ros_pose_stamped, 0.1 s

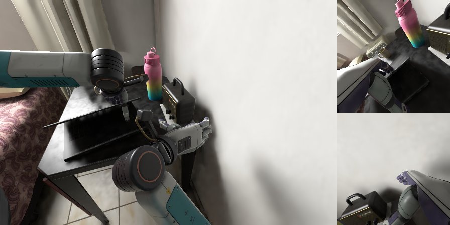R 451 143 884, 81 46 -38, 50 -87 0, 93, tips 15 -23 116, 21 116 111, 4 118 115, -12 119 111, -29 114 89. L 434 385 853, 0 0 -100, -58 -81 0, 93, tips 15 10 122, 21 -102 119, 4 -106 123, -12 -106 119, -28 -101 98. Camera 160 40 1171, 68 36 -64, 47 -88 0
right_pose: {position: {x: 0.4508, y: 0.1434, z: 0.8836}, orientation: {x: -0.801, y: -0.213, z: -0.540, w: 0.142}}
right_gripper: {position: 0.0931}
right_thumb: {thumb_x: 0.0149, thumb_y: -0.0233, thumb_z: 0.1157}
right_index: {index_x: 0.0208, index_y: 0.1164, index_z: 0.1107}
right_middle: {middle_x: 0.0035, middle_y: 0.1178, middle_z: 0.1152}
right_ring: {ring_x: -0.0125, ring_y: 0.1188, ring_z: 0.1114}
right_little: {little_x: -0.0289, little_y: 0.1135, little_z: 0.0891}
left_pose: {position: {x: 0.4341, y: 0.3853, z: 0.8528}, orientation: {x: 0.952, y: -0.305, z: 0.002, w: 0.001}}
left_gripper: {position: 0.0931}
left_thumb: {thumb_x: 0.0153, thumb_y: 0.0102, thumb_z: 0.1221}
left_index: {index_x: 0.0213, index_y: -0.1016, index_z: 0.1194}
left_middle: {middle_x: 0.0044, middle_y: -0.1057, middle_z: 0.1225}
left_ring: {ring_x: -0.0125, ring_y: -0.1059, ring_z: 0.1192}
left_little: {little_x: -0.0283, little_y: -0.1015, little_z: 0.0984}

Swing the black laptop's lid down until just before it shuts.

right_pose: {position: {x: 0.4508, y: 0.1435, z: 0.8835}, orientation: {x: -0.801, y: -0.214, z: -0.540, w: 0.142}}
right_thumb: {thumb_x: 0.0150, thumb_y: -0.0233, thumb_z: 0.1157}
right_index: {index_x: 0.0209, index_y: 0.1169, index_z: 0.1104}
right_middle: {middle_x: 0.0035, middle_y: 0.1177, middle_z: 0.1152}
right_ring: {ring_x: -0.0126, ring_y: 0.1191, ring_z: 0.1108}
right_little: {little_x: -0.0289, little_y: 0.1134, little_z: 0.0893}
left_pose: {position: {x: 0.4229, y: 0.3667, z: 0.8183}, orientation: {x: 0.952, y: -0.306, z: 0.001, w: 0.003}}
left_index: {index_x: 0.0213, index_y: -0.0993, index_z: 0.1201}
left_middle: {middle_x: 0.0035, middle_y: -0.1046, middle_z: 0.1234}
left_little: {little_x: -0.0283, little_y: -0.1013, little_z: 0.0987}
